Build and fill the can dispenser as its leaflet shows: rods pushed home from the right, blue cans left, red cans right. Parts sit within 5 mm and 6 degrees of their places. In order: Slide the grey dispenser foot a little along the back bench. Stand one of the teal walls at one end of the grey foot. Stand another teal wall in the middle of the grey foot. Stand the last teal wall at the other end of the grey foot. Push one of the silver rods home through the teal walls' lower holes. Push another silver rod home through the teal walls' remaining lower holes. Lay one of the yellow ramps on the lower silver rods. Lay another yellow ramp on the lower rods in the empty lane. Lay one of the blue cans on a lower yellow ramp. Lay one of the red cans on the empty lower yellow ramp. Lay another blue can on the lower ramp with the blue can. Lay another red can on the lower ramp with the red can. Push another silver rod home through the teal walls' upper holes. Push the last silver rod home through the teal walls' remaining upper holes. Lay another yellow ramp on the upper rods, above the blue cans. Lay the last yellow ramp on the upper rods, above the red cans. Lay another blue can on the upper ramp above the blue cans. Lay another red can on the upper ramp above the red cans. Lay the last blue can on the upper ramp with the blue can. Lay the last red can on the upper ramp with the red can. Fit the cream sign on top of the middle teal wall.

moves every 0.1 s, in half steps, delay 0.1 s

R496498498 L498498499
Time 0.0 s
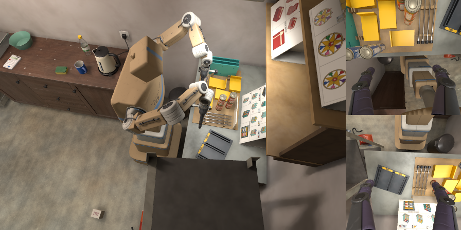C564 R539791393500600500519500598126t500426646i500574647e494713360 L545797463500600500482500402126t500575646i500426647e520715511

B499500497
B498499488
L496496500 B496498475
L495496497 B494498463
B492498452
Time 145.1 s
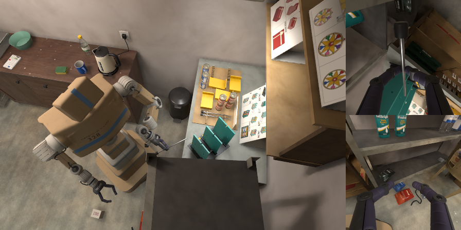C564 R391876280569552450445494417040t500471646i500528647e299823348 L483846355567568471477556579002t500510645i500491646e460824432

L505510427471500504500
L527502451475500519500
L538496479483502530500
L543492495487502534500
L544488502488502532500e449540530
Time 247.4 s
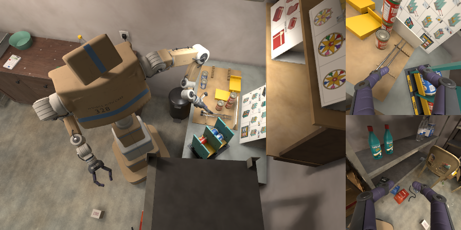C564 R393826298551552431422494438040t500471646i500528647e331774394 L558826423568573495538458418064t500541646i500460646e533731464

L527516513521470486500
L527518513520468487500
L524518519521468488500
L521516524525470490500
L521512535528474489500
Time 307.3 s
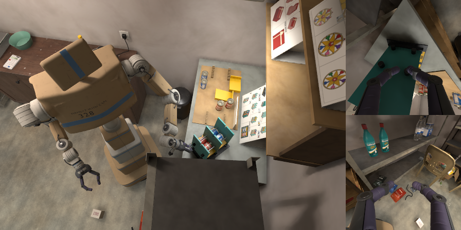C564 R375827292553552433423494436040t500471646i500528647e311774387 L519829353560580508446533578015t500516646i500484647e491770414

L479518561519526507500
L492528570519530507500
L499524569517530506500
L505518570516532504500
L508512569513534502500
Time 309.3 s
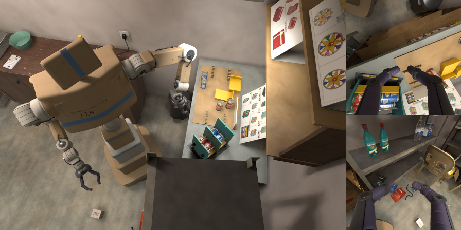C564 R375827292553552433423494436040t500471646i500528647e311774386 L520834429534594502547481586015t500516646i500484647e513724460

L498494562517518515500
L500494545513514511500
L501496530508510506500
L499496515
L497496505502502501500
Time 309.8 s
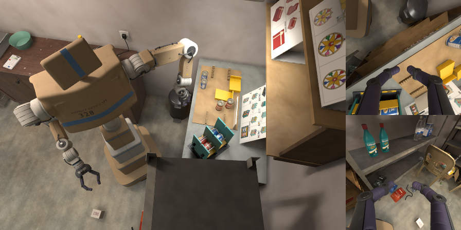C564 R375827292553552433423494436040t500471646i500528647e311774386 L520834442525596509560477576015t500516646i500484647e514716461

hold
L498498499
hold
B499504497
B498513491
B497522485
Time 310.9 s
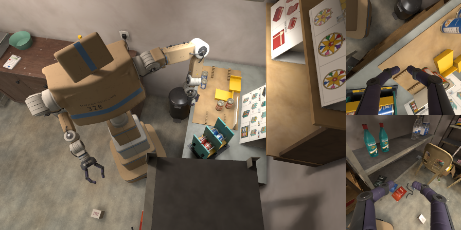C564 R381827304547552429418494442040t500471646i500528647e325774403 L537834441526596508567477571015t500516646i500484647e533716461

B494553465
B494551466
B494546469
B494543471
B495537475
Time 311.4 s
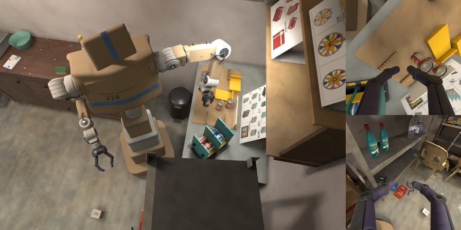C564 R392826321538552423412494453040t500471646i500528647e347774426 L563834438526596504575477562015t500516646i500484647e562716458

B497528481
B498519487
B499510493
hold
hold
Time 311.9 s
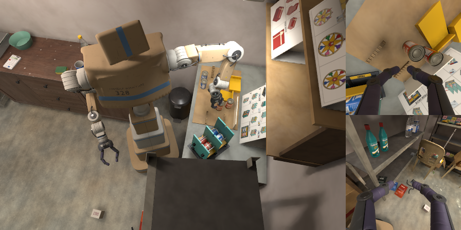C564 R397826329533552421409494458040t500471646i500528647e360774436 L576834435527596503579477557015t500516646i500484647e576716455

hold
hold
L509498513504508502500
L513494527507516504500
L519492538511522505500
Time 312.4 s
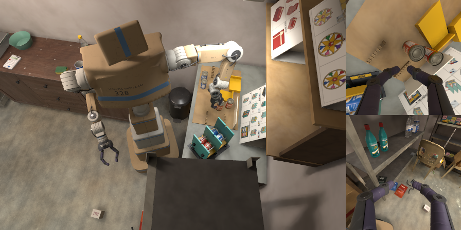C564 R397826329533552421409494458040t500471646i500528647e360774436 L576834436526596503580476555015t500516646i500484647e576716455

L526490547513528504500
L535490551515532505500
L542490550513534504500
L545492549513534504500
L547494548513534504500
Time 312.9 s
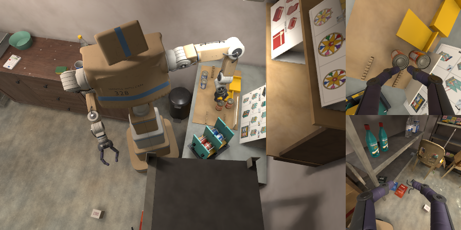C564 R397827329533552421409494458040t500471646i500528647e360774436 L584832447523597508592475530015t500516646i500484647e576709455

L550498547513534506500
L555504547513534506500
L560516550513532509500
L560526550513530513500
L558534545513524515500
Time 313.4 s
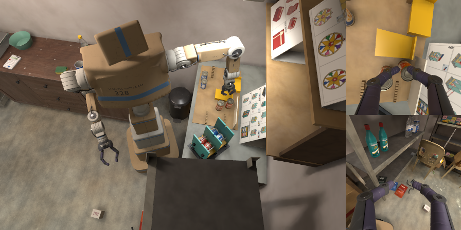C564 R397826329533552421409494458040t500471646i500528647e360774436 L599834460520597513598480498015t500516646i500484647e576710455

L555538538513518515500
L538530526509510513500
L525522517506506510500
L510510507
hold
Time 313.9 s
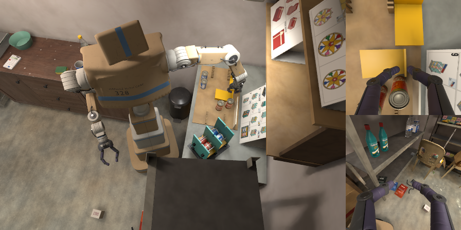C564 R397826329533552421409494458040t500471646i500528647e360774436 L611843469509598519598495482015t500516646i500484647e574726457

hold
hold
hold
L500496500
L501496498
hold
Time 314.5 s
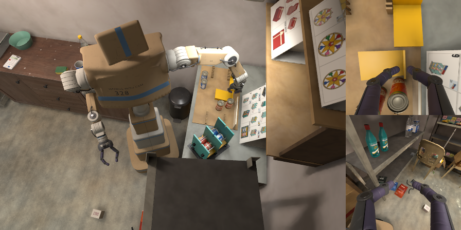C564 R397826329533552421409494458040t500471646i500528647e360774436 L612844470509598519598495482015t500516646i500484647e573728457

hold
hold
L500520500
L504542502
L502550501
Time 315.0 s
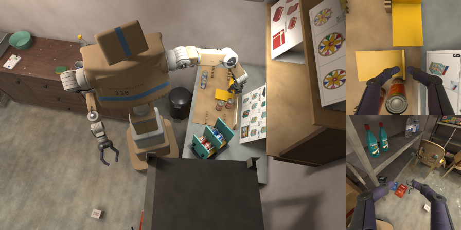C564 R397827329533552421409494458040t500471646i500528647e360774436 L612847469509598519598495482015t500516646i500484647e573730456

L502542501
L499534502
L498526499501502498500
L496514498
hold
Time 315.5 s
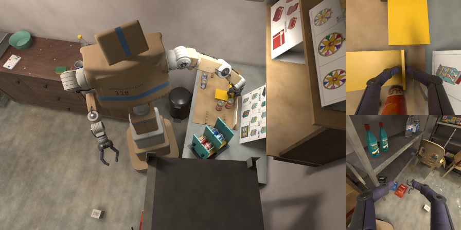C564 R397826329533552421409494458040t500471646i500528647e360774436 L613857470509598519598495481015t500516646i500484647e567747451

hold
hold
Lt500495500i500505500
hold
Lt500495500i500505500
Lt500495500i500505500
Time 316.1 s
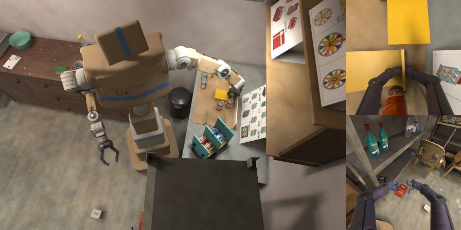C564 R397826329533552421409494458040t500471646i500528647e360774436 L613857469509598520598495481007t500512646i500488647e566749450

Lt500495500i500505500
Lt500499499i500502499
Lt500488494i500518491
Lt500478487i500532479
Lt500471481i500540470
Lt500472482i500539471
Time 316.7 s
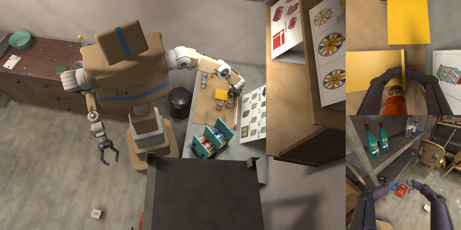C564 R397826329533552421409494458040t500471646i500528647e360774436 L613857470509598520598495481001t500509646i500492646e566748450

hold
hold
L497486501
L497470501
L499454502
L497448501
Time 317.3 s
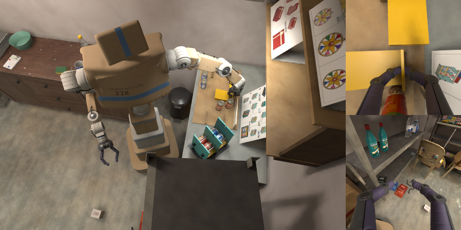C564 R397826329533552421409494458040t500471646i500528647e360774436 L613855470509598520598494481000t500508645i500492646e568744452

L496450500
L496460500
L498474499
L497486501
hold
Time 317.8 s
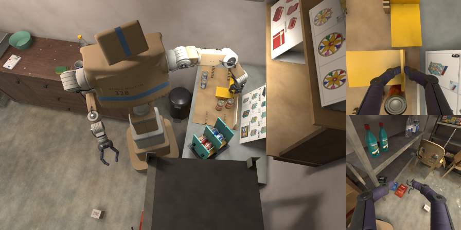C564 R397826329533552421409494458040t500471646i500528647e360774436 L613845469510598520598494481000t500507645i500491646e573730456

hold
hold
L488492510502492501500
L479488519503482499500
L470484525505474498500
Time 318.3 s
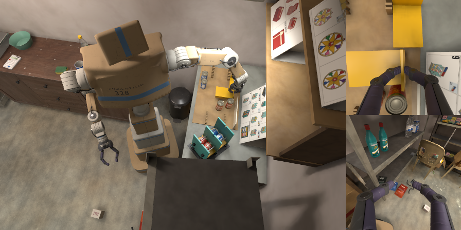C564 R397826329533552421409494458040t500471646i500528647e360774436 L612844471509597521599495485000t500507645i500491646e573730457

L462482526508468497500t500474484i500540471
L454482524508464497500
L453480519508464497500
L451480513507462499500
L449482508507462499500
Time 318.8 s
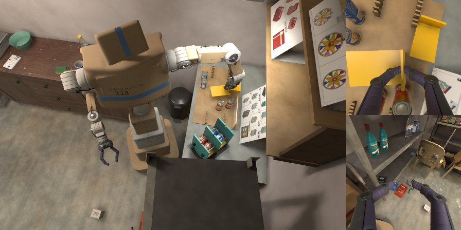C564 R397826329533552421409494458040t500471646i500528647e360774436 L601841477504596529599492515000t500507645i500491646e574723457

L447482503505464498500
L446482500504464500500
L445482499504462500500
L445482497504462500500
L444482496503462499500
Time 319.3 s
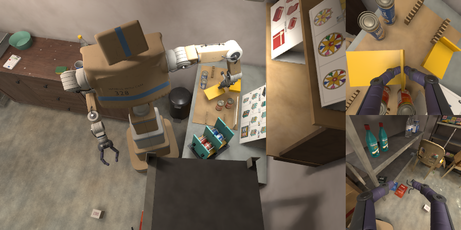C564 R397826329533552421409494458040t500471646i500528647e360774436 L588837477495594533588488546000t500507645i500491646e575717456

L445482499501462498500
L445482502499462497500
L449482504496462498500
L450484506495462497500
L454484506495462497500
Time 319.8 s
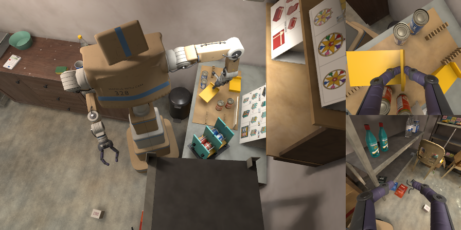C564 R397826329533552421409494458040t500471646i500528647e360774436 L574833477486595529566487574000t500507645i500491646e576711455

L454484506493462496500
L458484508492464498500t500475485i500541470
L460486509492464498500
L463486511493464496500
L464486509493464496500
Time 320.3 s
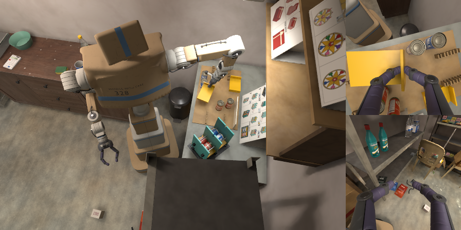C564 R397826329533552421409494458040t500471646i500528647e360774436 L563830479481597518537490592000t500507645i500491646e576707454

L468486506495464497500
L471484508495462497500
L474484507496462496500
L475486505497462496500
L478486504497462496500
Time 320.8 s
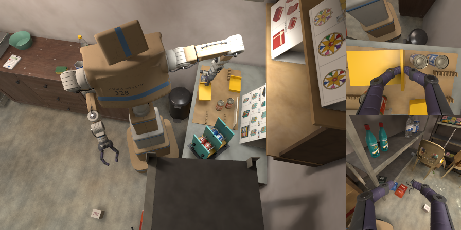C564 R397826329533552421409494458040t500471646i500528647e360774436 L555827481481598508504493600000t500507645i500491646e576706455

L480486504499464497500
L481488502499464497500
L479488501499462497500
L478488500501462498500
L477486502501464498500
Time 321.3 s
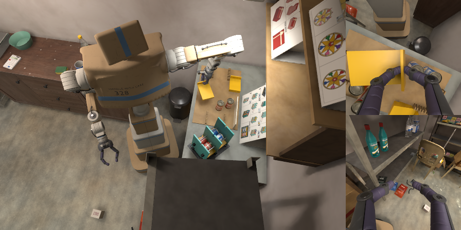C564 R397826329533552421409494458040t500471646i500528647e360774436 L550824481482598501469494595000t500507645i500491646e576706456

L475488501500464500500
L471488499501462503500
L467490499502462505500
L469490500502468505500
L469492500501472507500
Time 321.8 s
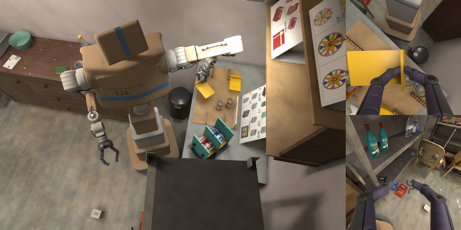C564 R397826329533552421409494458040t500471646i500528647e360774436 L543822481480598496440491579000t500507645i500491646e575708457

L474494498499478506500
L483496498500484504500
L491496500i500541468
hold
hold
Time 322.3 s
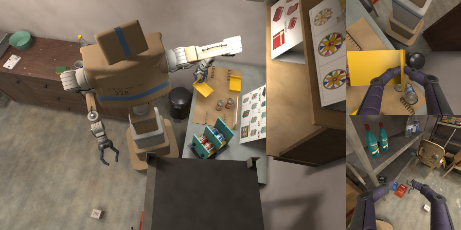C564 R397826329533552421409494458040t500471646i500528647e360774436 L539821481477597493429488570000t500507645i500491646e575709459

hold
B502499495
B509495482
R497500496 L497496496 B518488465
R496502491 B525482450
B530479440
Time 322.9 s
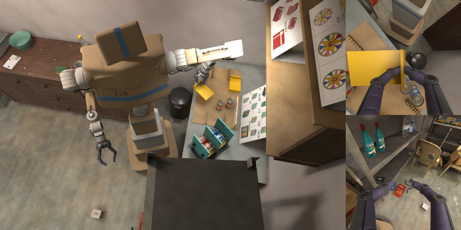C564 R391826328528552419407494463040t500471646i500528647e359774436 L541821473476597494433488573000t500507645i500491646e575709447

B533477435
B530479439
B526482447
B519487463
B510493481
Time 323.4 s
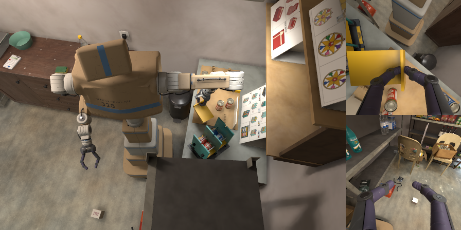C564 R363827321511552415401494484040t500471646i500528647e356774435 L540821430476597500450488586000t500507645i500491646e569709400

hold
hold
hold
hold
hold
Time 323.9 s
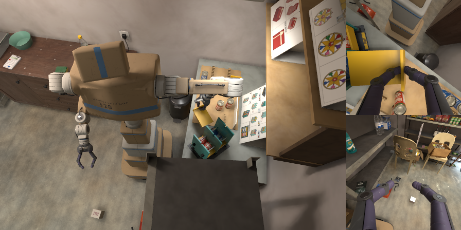C564 R359826321508552415401494487040t500471646i500528647e355774435 L540821425476597501453488588000t500507645i500491646e567709392

hold
hold
hold
L496498503491500496500
L495498502484500492500
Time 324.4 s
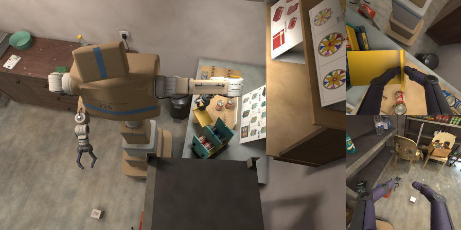C564 R359826321508552415401494487040t500471646i500528647e355774435 L540821425476597501453488588000t500507645i500491646e567709392

L492498503479498489500
L494498504476498486500
L494498504479498487500
L496498503485500490500
Lt500476486
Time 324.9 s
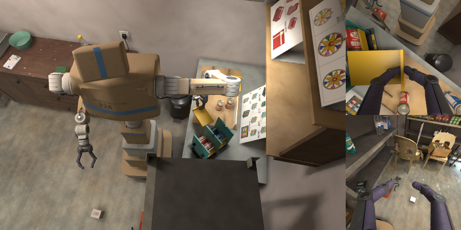C564 R359826321508552415401494487040t500471646i500528647e355774435 L539821425485598484452507588000t500507645i500491646e567718400

L497498501
hold
hold
hold
hold
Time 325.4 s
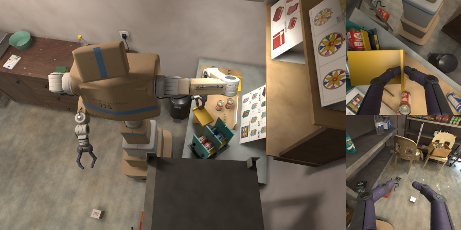C564 R359826321508552415401494487040t500471646i500528647e355774435 L539822425487597481453511587000t500507645i500491646e566720402

hold
L496498498
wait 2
L498496499
hold
L498496499496498498500
L497496496495498497500i500542467
L502498492496498496500
L508498484
L512496481
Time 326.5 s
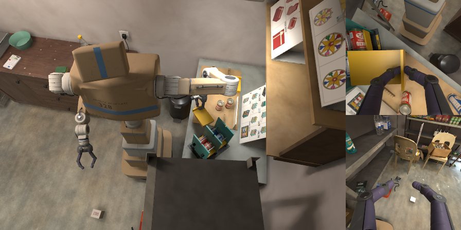C564 R359826321508552415401494487040t500471646i500528647e355774435 L539822424489597478452514587000t500507645i500491646e566721403

L513496482
L513498488
L510498494
L508496493498498499500
L507496486
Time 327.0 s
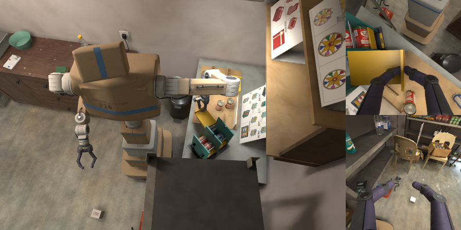C564 R359826321508552415401494487040t500471646i500528647e355774435 L543822421489597478452514586000t500507645i500491646e567719400

L504496479500494500500
L501498471500490500500
L502496465500486500500
L504496460500486500500
L513498451500488500500
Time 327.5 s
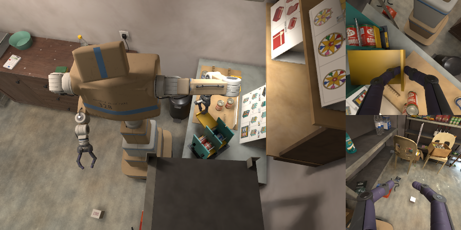C564 R359826321508552415401494487040t500471646i500528647e355774435 L544822415491597477446514583000t500507645i500491646e567716397

L526498444500490500500
L538500434
L547500429
L550500431
L546500436
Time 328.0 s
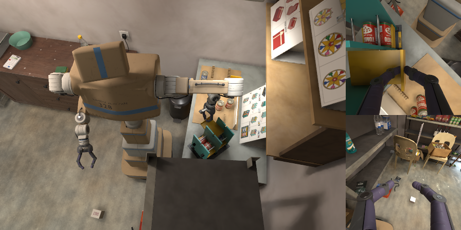C564 R359826321508552415401494487040t500471646i500528647e355774435 L553822399492597476440514579000t500507645i500491646e567707391

L537504449
L518512473
L504518491
L497518501
L496512504
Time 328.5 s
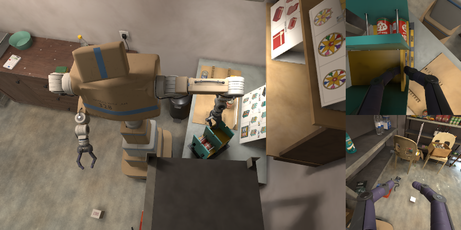C564 R359827321508552415401494487040t500471646i500528647e355774435 L560826389492597477440514579000t500507645i500491646e567704389

hold
hold
hold
Lt500480489i500538472
Lt500491496i500518491
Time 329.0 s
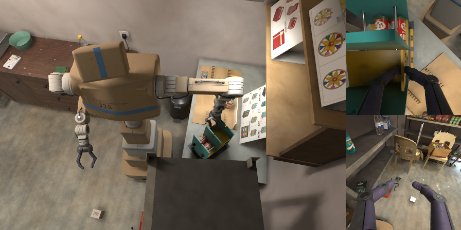C564 R359826321508552415401494487040t500471646i500528647e355774435 L560827389492597476440514579000t500507645i500491646e567706390

Lt500501500i500499500
Lt500503500i500497500
Lt500504500i500496500
Li500497500
hold
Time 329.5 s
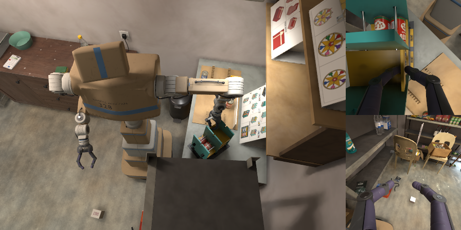C564 R359826321508552415401494487040t500471646i500528647e355774435 L560827389492597476440514579006t500511645i500488646e567706390

Lt500502500i500498500
Lt500503501i500498500
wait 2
L500480504
L502458510
L496434518501506498500
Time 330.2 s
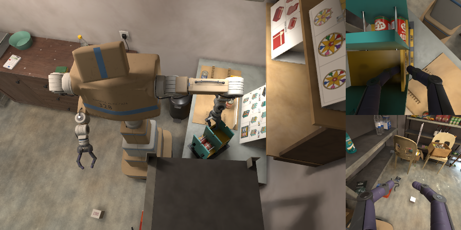C564 R359826321508552415401494487040t500471646i500528647e355774435 L560826389492597476440514579014t500515646i500485647e567705389

L487418522501514498500
L486408524502524496500
L490408524503532495500
L509416522504536493500
L530432517504536493500
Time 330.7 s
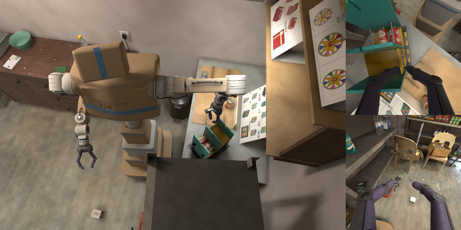C564 R359826321508552415401494487040t500471646i500528647e355774435 L559806395492598479454515587014t500515646i500485647e564690382

L545450513502532492500
L553464511502528492500
L548476506503522495500
L536484504502516496500
L517492502501510498500
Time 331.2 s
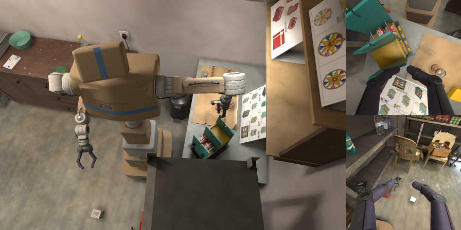C564 R359826321508552415401494487040t500471646i500528647e355774435 L570794398493599484480514597014t500515646i500485647e560682378

hold
L499496502
L497496501
hold
B499501505
